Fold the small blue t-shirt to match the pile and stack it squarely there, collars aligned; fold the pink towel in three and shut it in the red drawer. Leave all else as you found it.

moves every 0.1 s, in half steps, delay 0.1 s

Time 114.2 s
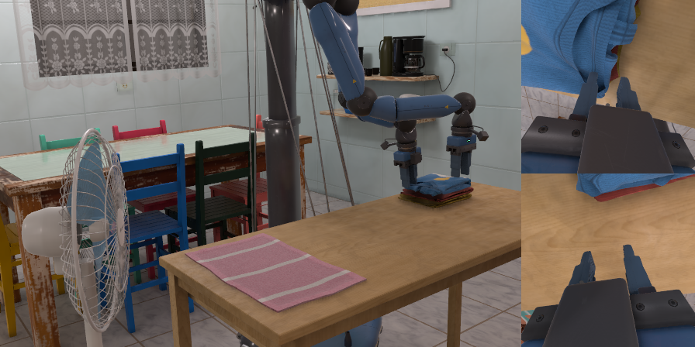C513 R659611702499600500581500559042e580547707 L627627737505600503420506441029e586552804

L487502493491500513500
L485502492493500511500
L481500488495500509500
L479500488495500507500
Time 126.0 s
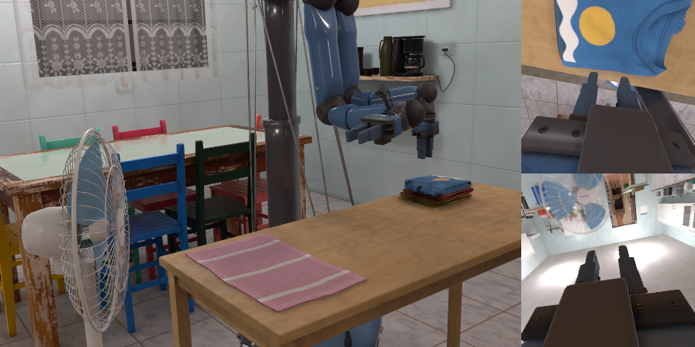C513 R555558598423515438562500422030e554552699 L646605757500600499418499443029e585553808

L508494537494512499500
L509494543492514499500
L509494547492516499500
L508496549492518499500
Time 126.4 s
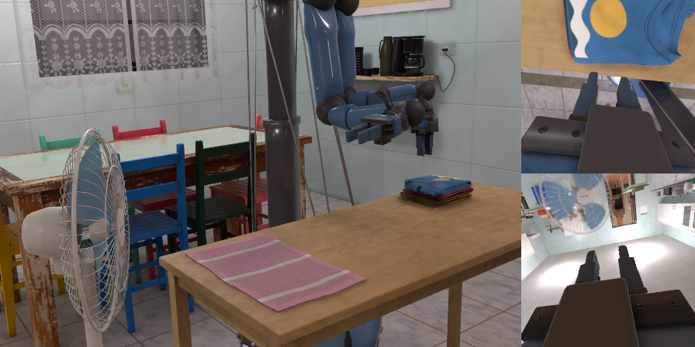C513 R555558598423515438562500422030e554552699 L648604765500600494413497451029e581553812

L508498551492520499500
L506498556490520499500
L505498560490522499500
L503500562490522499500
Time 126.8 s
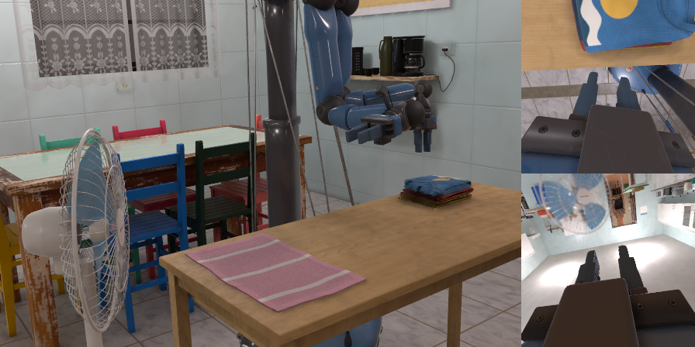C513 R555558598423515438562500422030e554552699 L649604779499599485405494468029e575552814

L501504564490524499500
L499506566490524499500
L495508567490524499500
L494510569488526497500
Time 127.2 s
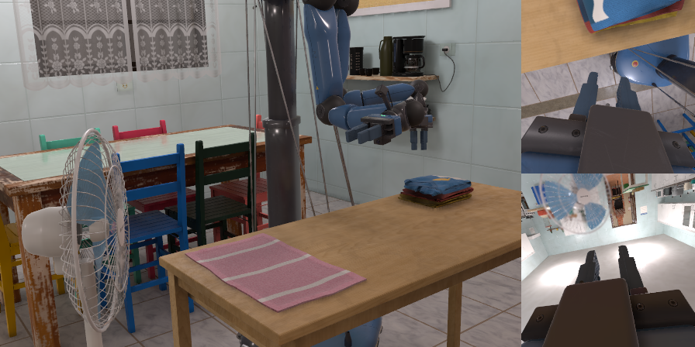C513 R555558598423515438562500422030e554552699 L649605794496597476401493486029e571552812

L490512570488526497500
L488516570490526499500
L485518568490526499500
L483518568488524499500
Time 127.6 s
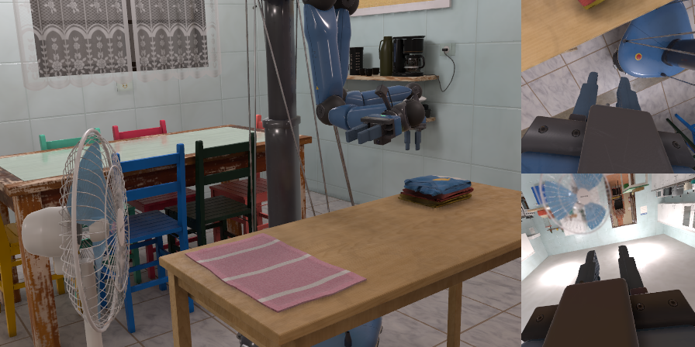C513 R555558598423515438562500422030e554552699 L646609809493594468400494506029e572552810

L481520568490524499500
L481522566490524499500
L479524563490522499500
L481524561492522499500
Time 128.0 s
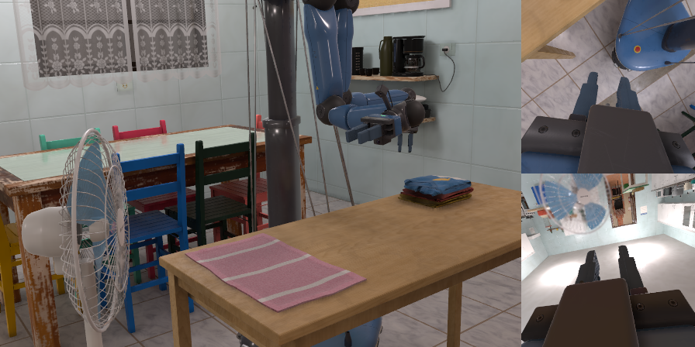C513 R555558598423515438562500422030e554552699 L642613822488592462402496521029e577553810

L478524557494520501500
L478522553494518501500
L479522549492518499500
L481522546494516499500
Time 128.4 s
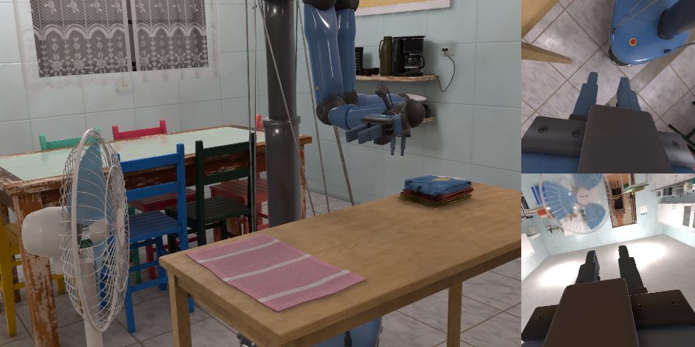C513 R555558598423515438562500422030e554552699 L637618833483589458406499535029e583553813

L482520540494514501500
L484516534496512500500
L490510519
L497502506500502500500
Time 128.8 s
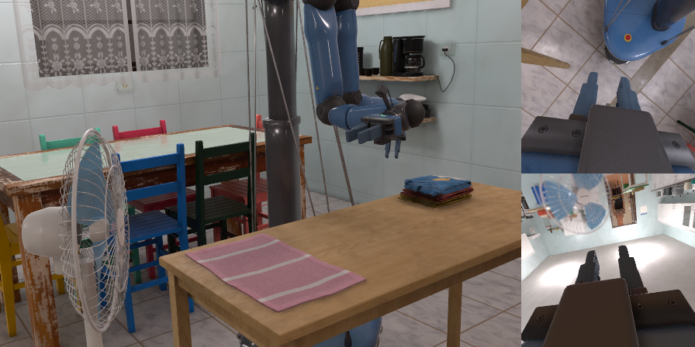C513 R555558598423515438562500422030e554552699 L634622840480588457410500543029e586552816

L500500500
hold
R500502502500500500511 L502500498500500500511
R505508509504498498500 L511496491502500498500
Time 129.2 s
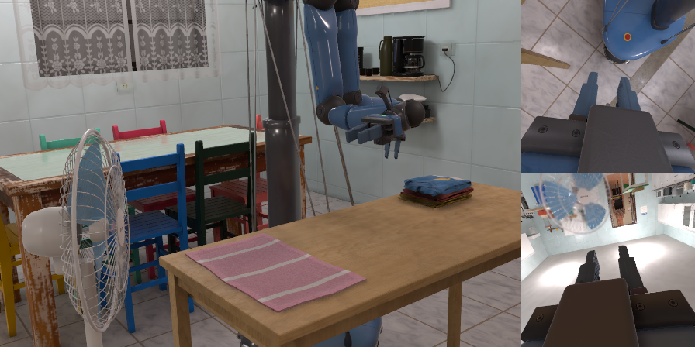C513 R555558598423515438562500422030e554552700 L634622840479588457410500543029e586552816

R510516519509496495500 L520494482504500498500
R513520525511494493500 L526494477504498500500
R515524527513494491500 L529494473504498500500
R520528532513496491500 L531492470506498497500
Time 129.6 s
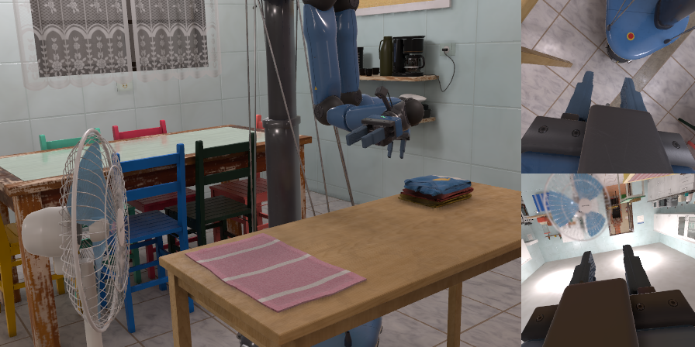C513 R558563603426524437566503425041e552552703 L640621835481589459409500542040e586552815

R522530536515496488500 L531490468506498497500
R522530538517494488500 L530490466506498497500
R525532542519492488500 L530488464508498495500
R527534547519492486500 L528488461508498495500
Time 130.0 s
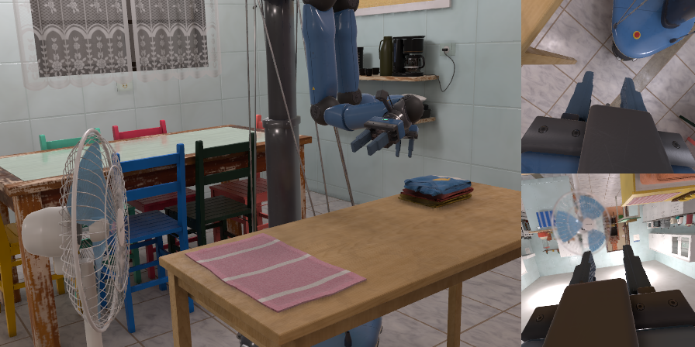C513 R563569612432538438569506428041e549553707 L646619828483592464409499541040e586553814

R528536553519492486500 L528488461506498495500
R530536557521492486500 L526488459506498497500
R535536561521492486500 L523486455508498497500
R539536564523492485500 L519484454508498497500
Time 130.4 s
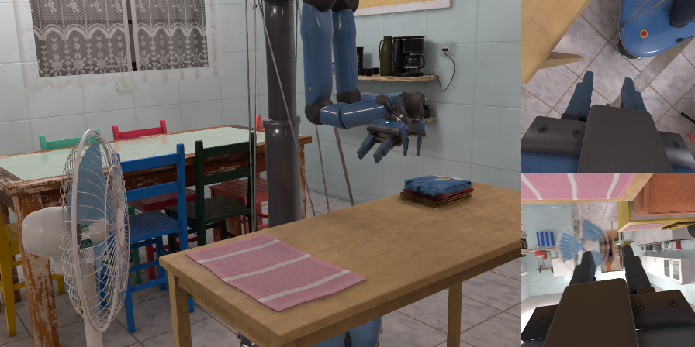C513 R570577624441554440575509434041e545553711 L652616819486594469408499540040e585553813

R540536568523492485500 L517484454508496495500
R540534572522492483500 L513484452508496495500
R540532574524492483500 L509482453508498497500
R543532578524492483500 L505482453510498497500
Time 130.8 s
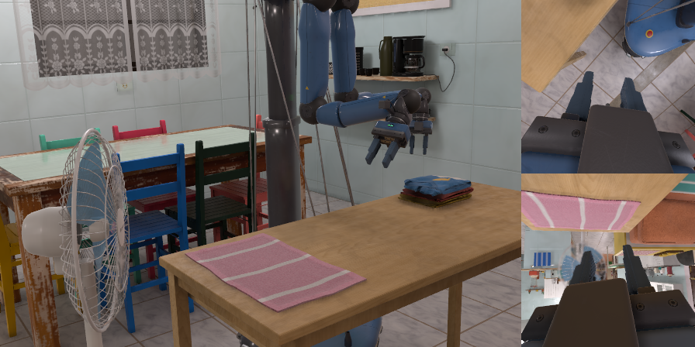C513 R579585640452570447580510441041e540552713 L655612808489596475407499538040e582553812

R545530581524492483500 L501482452509498495500
R546528583524490483500 L496482450508498495500
R546524585524490483500 L493482453508498497500
R546522587524492483500 L487482453508498497500
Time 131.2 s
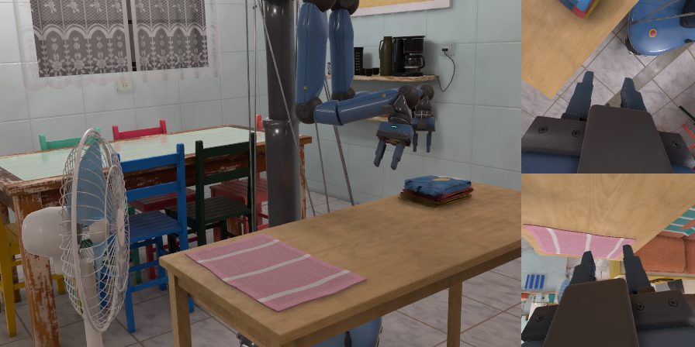C513 R589591658465584458585510449041e537552714 L655608797492598482407499536040e579553812

R546520587524492483500 L483480452508498497500
R546516585522492483500 L481480452508498497500
R544514586522492483500 L479482454508498497500
R542510584523492485500 L475482456508498495500
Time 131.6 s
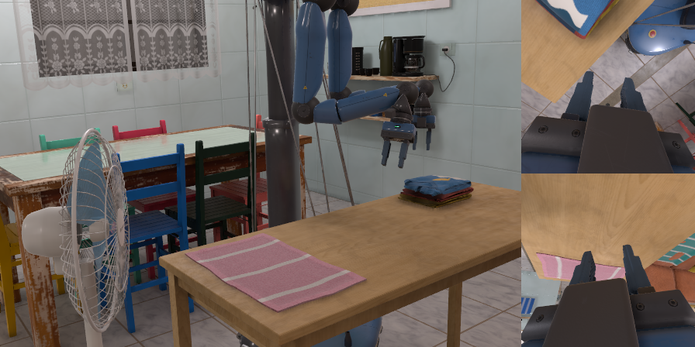C513 R600595680479594473590508457041e535552712 L650604786495599490406499535040e576553813

R541508582523494485500 L471482459506498495500
R539506578521494486500 L470482461506498497500
R538504574519494486500 L470482461506498499500
R536500570517494488500 L470484463506498499500
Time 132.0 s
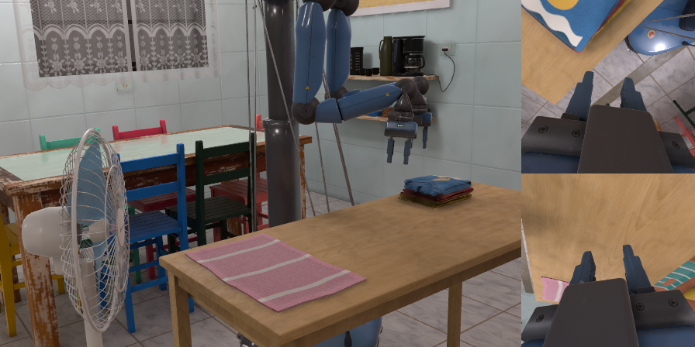C513 R607596695488598484592505462041e535552710 L644600778498600494406500533040e573552815

R534500569517494488500 L470486467506498497500
R531498563517494488500 L470486469504498498500
R527498557515496490500 L471486471504498500500
R524498552513496491500 L471488475504500500500
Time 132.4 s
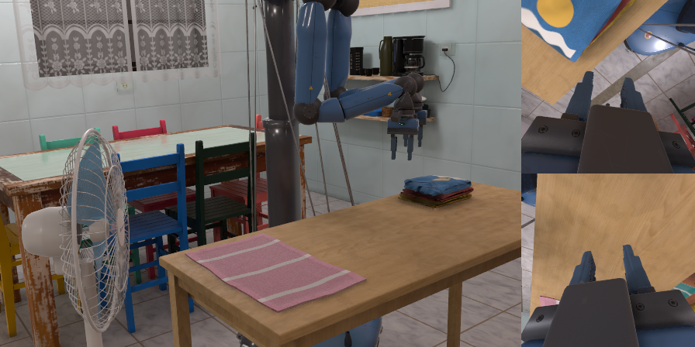C513 R614596710497600496594501467041e537552709 L636597770500600499405500532040e573552817

R521498544511496493500 L475490479504500498500
R513496527508498495500 L485494488
L496498496
hold
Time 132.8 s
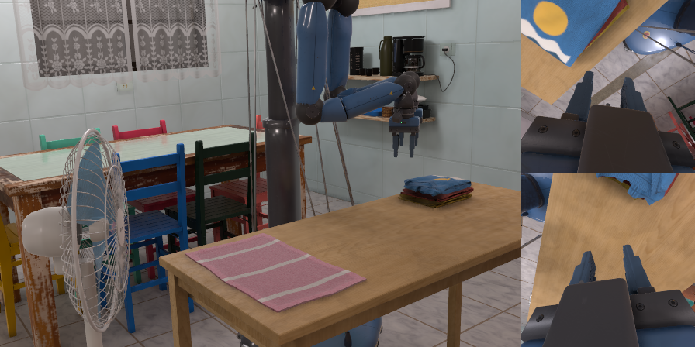C513 R616595715500600500595500469041e538552708 L634596768501600500405501532040e573552818

hold
B499499497
R500500500 B496496488
B491491476
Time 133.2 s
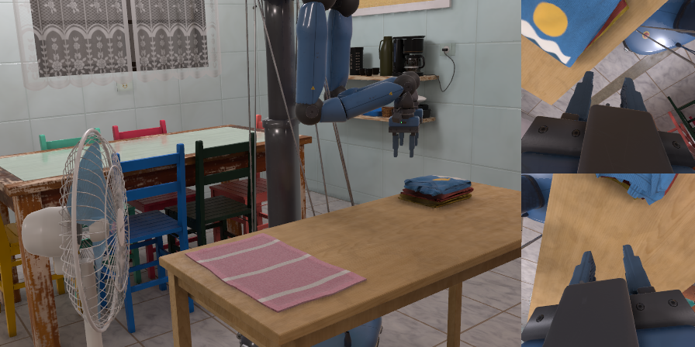C513 R615595714500600500594500467041e536552708 L633596767500600500406500533040e573552817

B485487463
L493496495 B481483452
B477480442
B474477434
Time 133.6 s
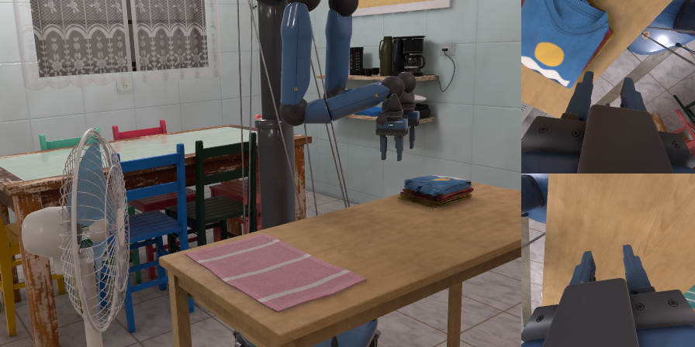C513 R597596700500600500589500454041e518552706 L623596750500600500411500546040e570552809

B472476429
B471475426
B471476426
B471476427
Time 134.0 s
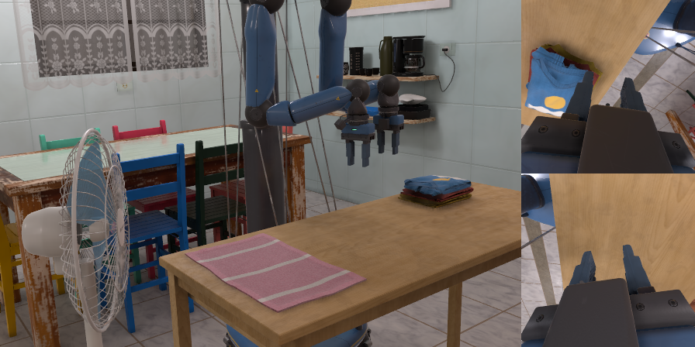C513 R565596685500600500577500436041e490552708 L601596727500600500424500565040e563552797

B473477430
B475478436
B479482445
B483485454
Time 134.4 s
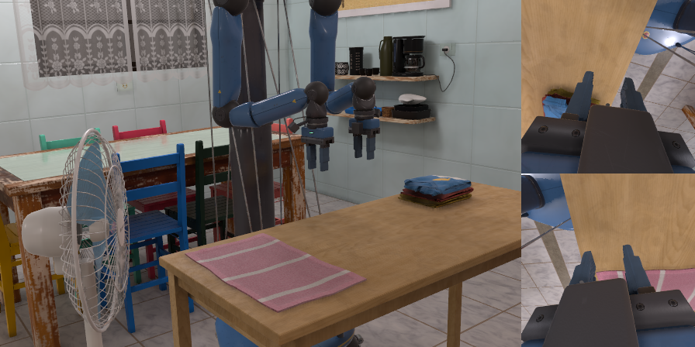C513 R534595677501600500562500422041e466552715 L578595712501600500438501578040e555552788

B487488465
B492492478
B497497491
B500496498
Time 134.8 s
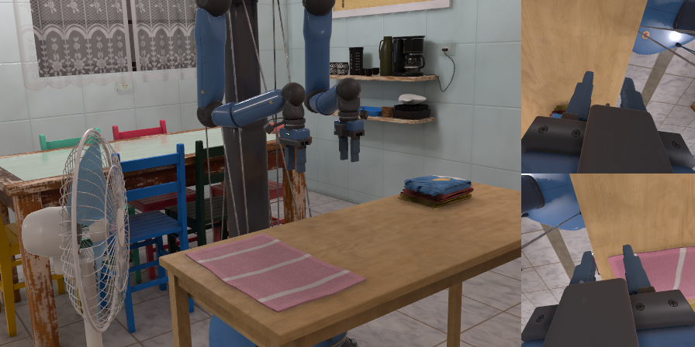C513 R523595676501600500556500417041e457552719 L569595708501600500444501583040e552552785

B500490501
B500482500
B500475500
B500468500
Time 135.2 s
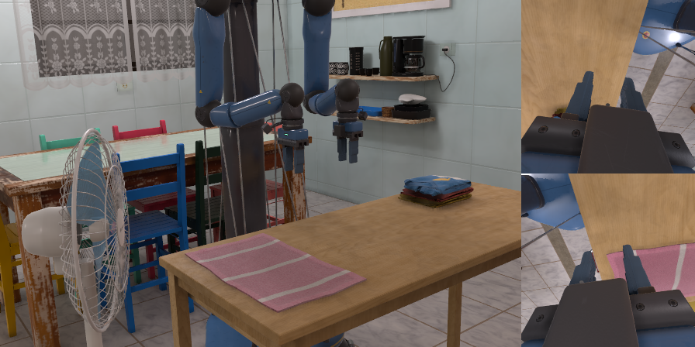C513 R519595673500600500556500417041e452552715 L565596704500600500444500583040e546552781

B500462500
B500457499
B500453499
B500450500
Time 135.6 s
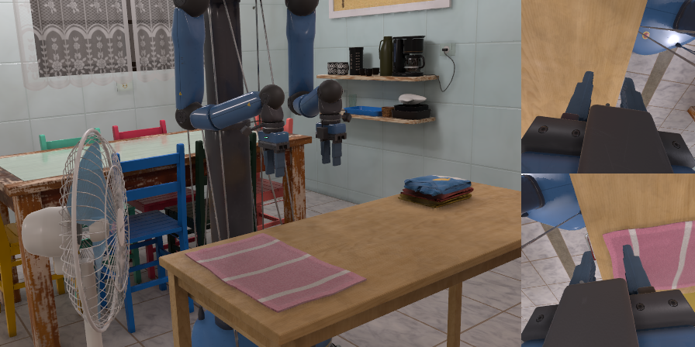C513 R500595660500600500556500417041e436552704 L547596692500600500444500583040e531552770

B500447500
B500445500
B500445499
B500445499
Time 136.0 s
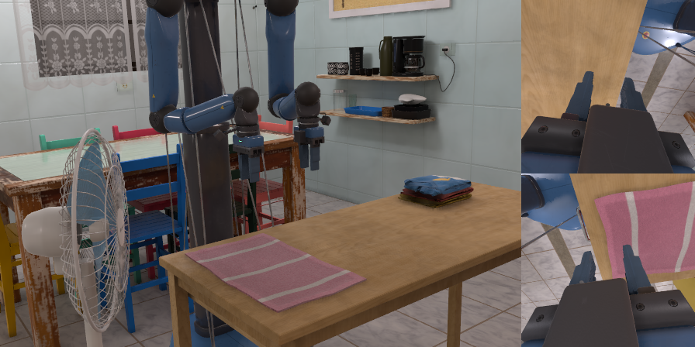C513 R483595648500600500556500417041e417552691 L529596680500600500444500583040e511552757

B500446500
B500449500
B500453500
B500457500
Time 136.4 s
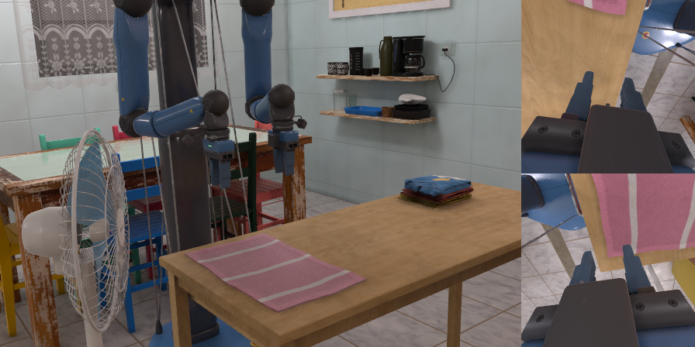C513 R461596634501600500556500417041e398552678 L508596666501600500444500583040e492552744

B500462500
B500468499
B500475499
B500482500
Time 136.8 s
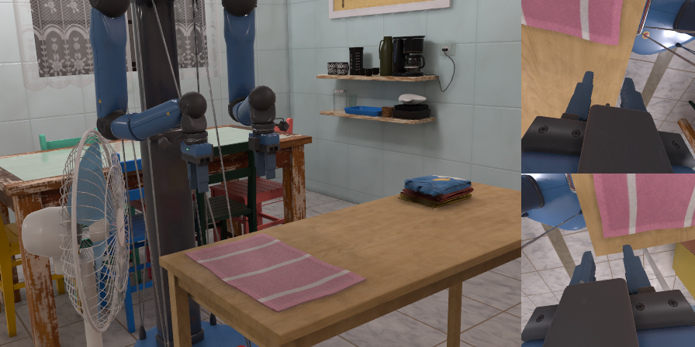C513 R450596627501600500556500417041e385552670 L497595658501600500444500583040e480552736

B500489500
hold
hold
hold
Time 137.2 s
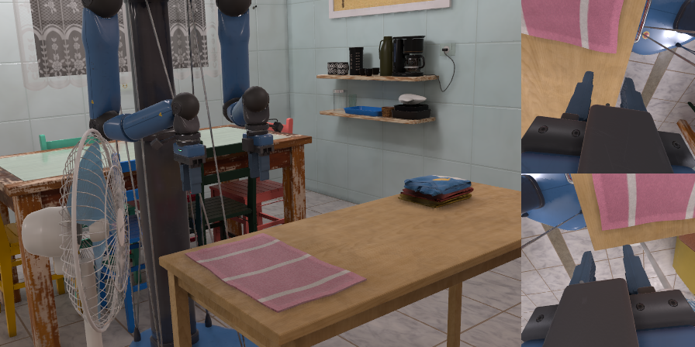C513 R449595626500600500556500417041e383552669 L495596657501600500444500583040e478552734

hold
hold
hold
hold
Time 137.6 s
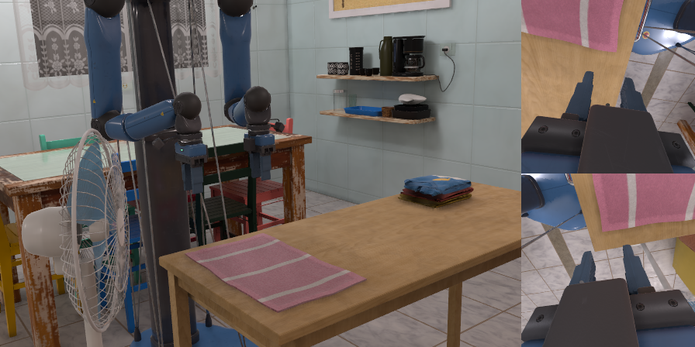C513 R449595626500600500556500417041e383552669 L496596657500600500444500583040e478552734

R500508500e500508500 L500508500e500508500
R502520502e500520500 L502520502e500520500
R500532502e500534500 L502532502e500534500
R500542500e500540500 L500542500e500540500
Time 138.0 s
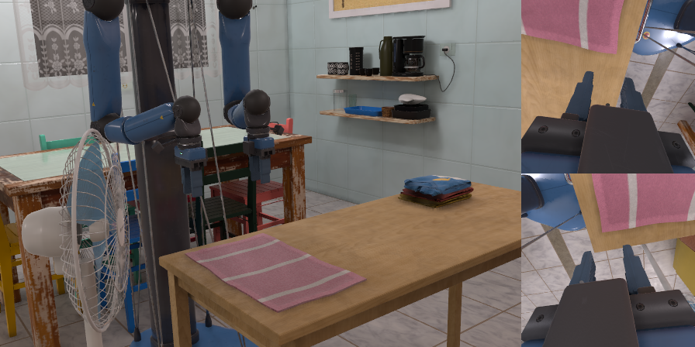C513 R449601626500600500556500417041e383556669 L496601657500600500444500583040e478556734

R500552498e498542500 L498552500e500542502
R500550500e498540500 L498550500e500540502
R500542500e498540500 L500542500e500540500
R500538500e500540500 L500538500e500540500
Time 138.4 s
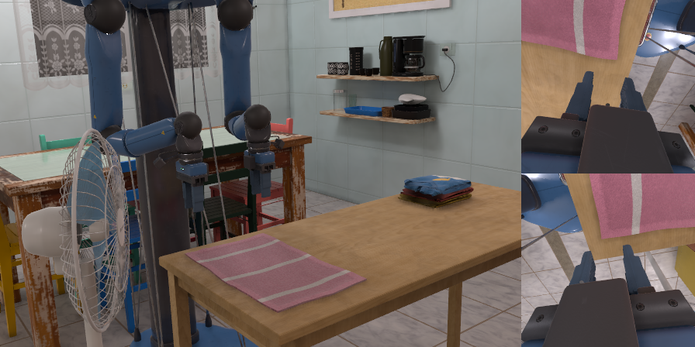C513 R449612626500600500556500417041e383565669 L496612657500600500444500583040e478565734

R500536500e500540500 L500536500e500540498
R500536500e500540500 L500538500e500540498
R500538500e500540500 L500538500e500540500
R500538500e500540500 L500538500e500540500
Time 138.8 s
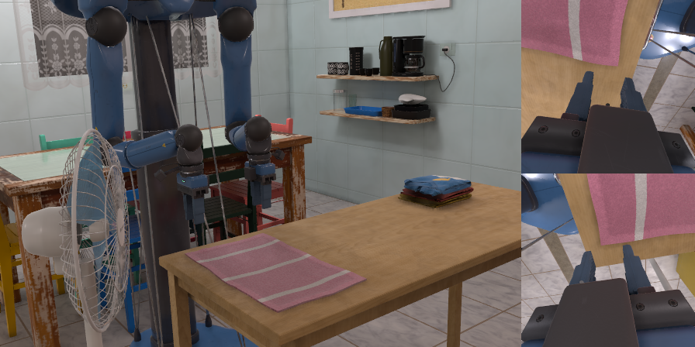C513 R449620626500600500556500417041e383574669 L496620657500600500444500583040e478574734

R500540500e500540500 L500538500e500540500
R500540500e500540500 L500540500e500540500
R500538500e500540500 L500538500e500540500
R500538500e500540500 L500538500e500540500
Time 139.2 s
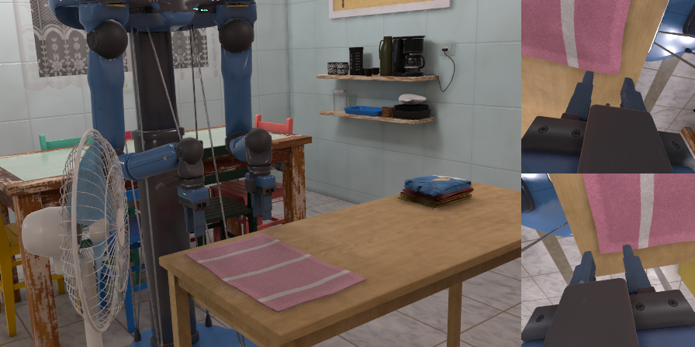C513 R449629626500600500556500417041e383583669 L496629657500600500444500583040e478583734

R500532500e500540500 L500532500e500540498
R500522500e502536498 L500522500e500536498
hold
hold
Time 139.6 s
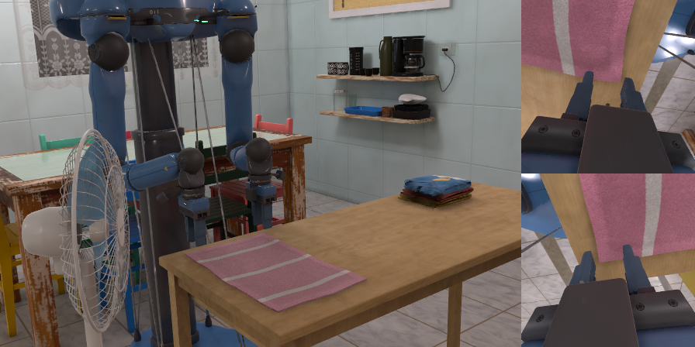C513 R449633626500600500556500417041e383590669 L496633657500600500444500583040e478590734

hold
hold
hold
R500512498 L498512496
R499524494 L497524492
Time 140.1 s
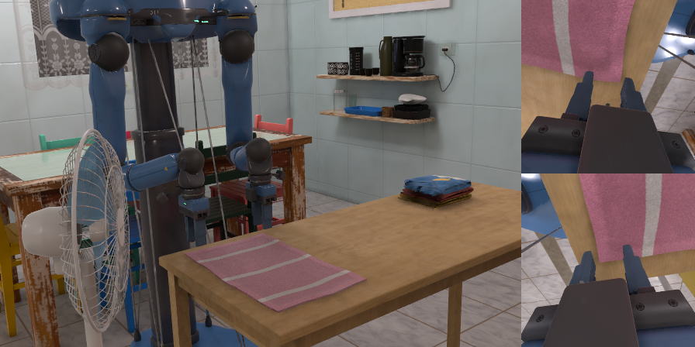C513 R449634626500600500556500417041e383590669 L495634657500600500444500583040e478590734

R501528492 L497526492500498500500
R501524492500498500500 L497524494
R501520494 L497520494
R500516496 L500516496
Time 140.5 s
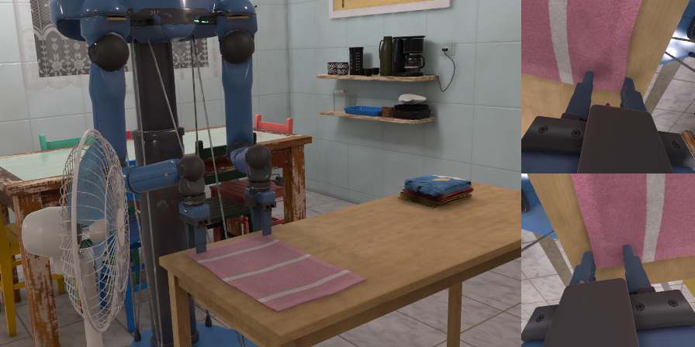C513 R449639624500600500557500418041e384590669 L495639656500600500443500582040e478590733

R500512498 L500512498
R500510500 L500510500
R500506500 L500506500
R500506500 L500506500
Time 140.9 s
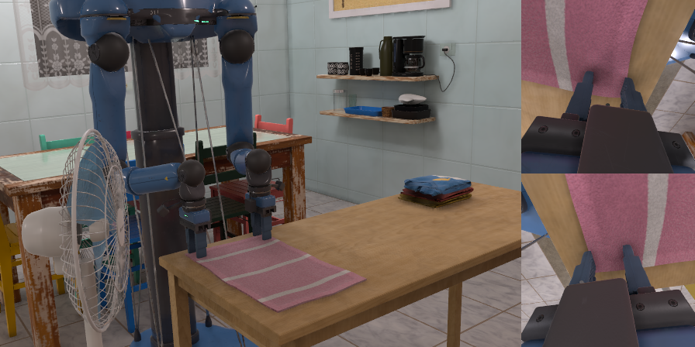C513 R449641624500600500557500418041e384590669 L495641655501600500443501582040e478590733

hold
hold
R500506500500500502493 L500506500502500502494
hold
hold
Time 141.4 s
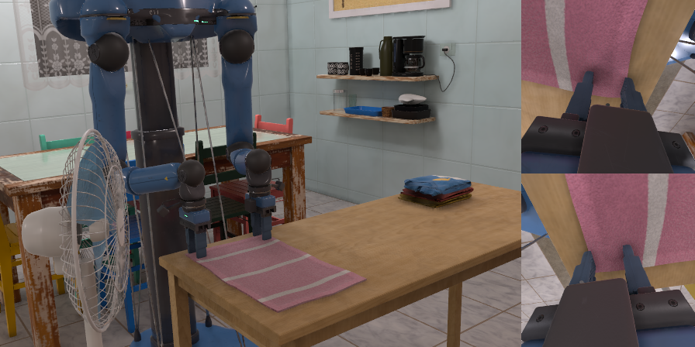C513 R449641624500600499557500418041e384590668 L495641655500600500443500582040e479590733

R500506500502500500504
hold
hold
R498506502500500500497 L500506500500500500496
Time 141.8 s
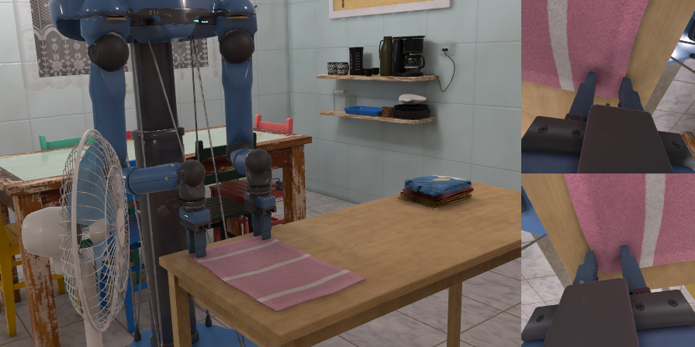C513 R450641624500600500557500418035e384590668 L495641655500600500443500582035e478590733

hold
hold
hold
hold
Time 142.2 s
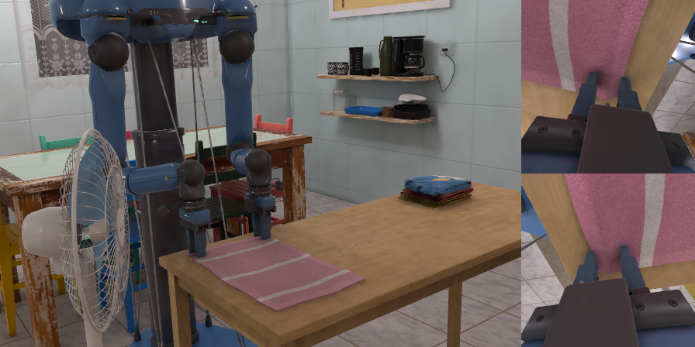C513 R450641624501600499557499418032e383590669 L495641655501600499443501582031e478590733

hold
R500506500502500502495 L498506502502500502495
hold
hold
hold
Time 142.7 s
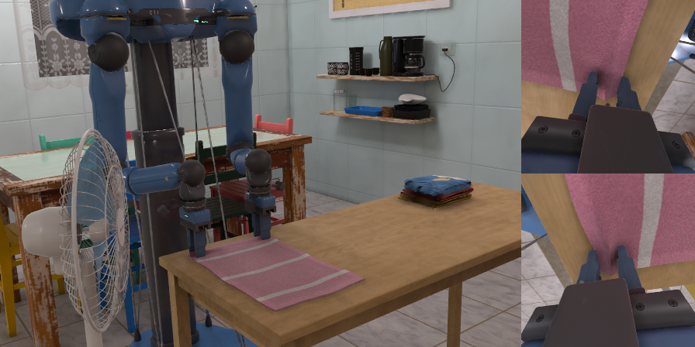C513 R450641624500600500557500418027e384590668 L495641655500600500443500582027e479590733

R498506500500500500496 L500506502500500500496
hold
hold
hold
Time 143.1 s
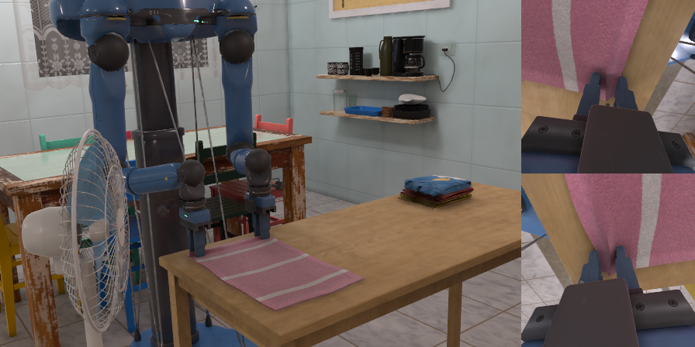C513 R450641624501600499557499418023e384590669 L495641655500600499443501582023e478590733

R498506502502500502496 L500506502502500502495
hold
hold
hold
R498506500500500502495 L500508502502500500496
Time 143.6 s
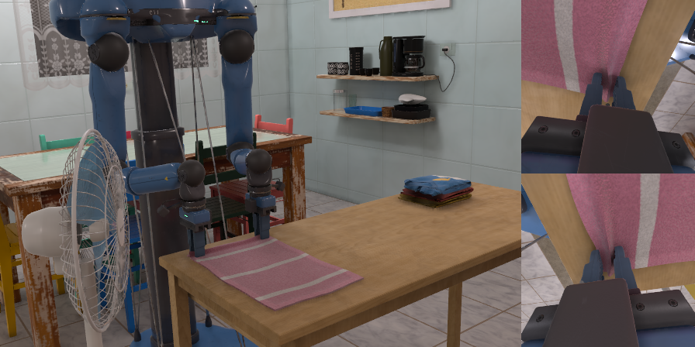C513 R450641624500600500557500418020e384590669 L495641655500600499443500582019e478590733

hold
hold
hold
R498506502500500500495 L500506502502500500495
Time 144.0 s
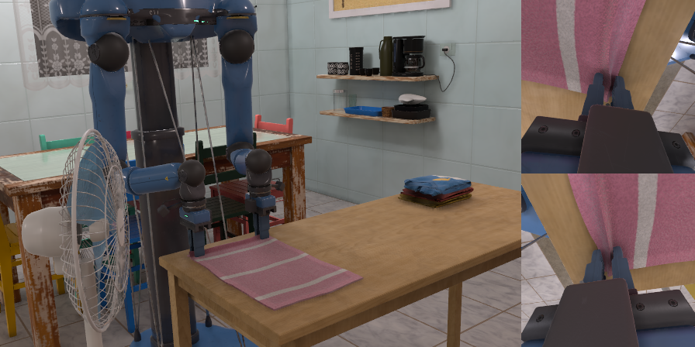C513 R450641624500600499557499418012e384590668 L495641655500600500443500582012e479590733

hold
hold
R498506500502500502500
R498506500502500502496 L498506502500500502495
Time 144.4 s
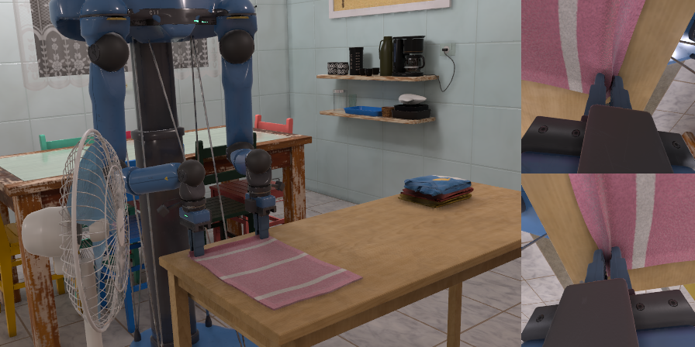C513 R450641624500600499557499418008e384590669 L495641655500600500443501582007e479590733

hold
R498506502
L498506502502500500500
hold
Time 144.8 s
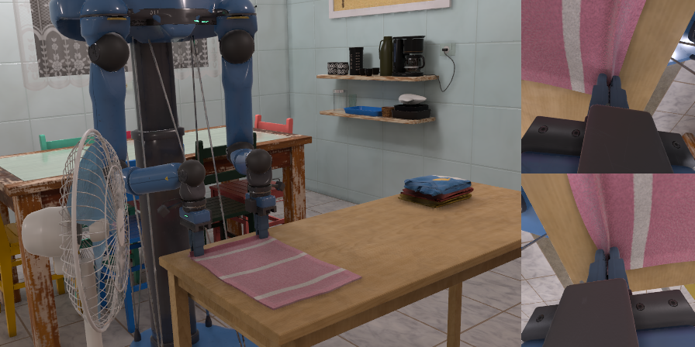C513 R450641624500600500557499418007e384590668 L495641655500600499443501582006e479590733

hold
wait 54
R495498507500500500500 L497500506
R491492511 L493492513500500500500
R489490513498500498500 L490490515498500498490
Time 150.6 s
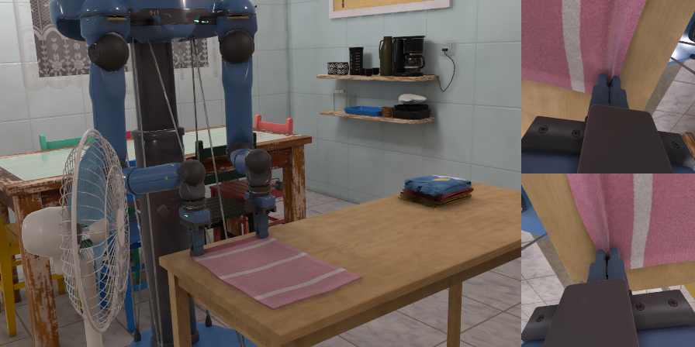C513 R449640624500600499557499418007e382590669 L495640656500600500443500582006e478590734

R488490517 L488490517
R484492522 L486492522498500498500
R483494526498500498500 L483494526498500498500
R477496533 L479496530
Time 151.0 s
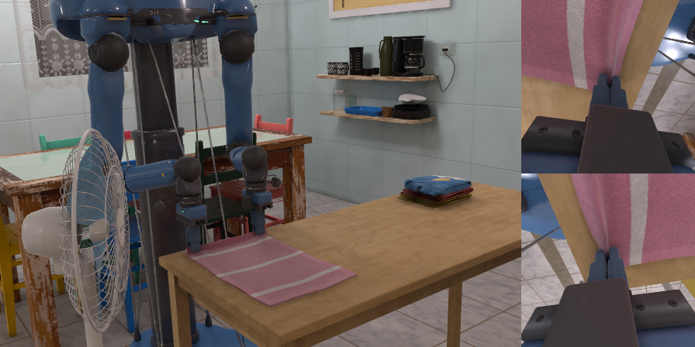C513 R446638628501600498557498418007e377589672 L492638660502600498443503582004e478589740

R474498535498500498500 L476498537498500498500
R474498537 L474498539
R472498539498500498500 L472498539498500498500
R474498537 L474498537498500498500
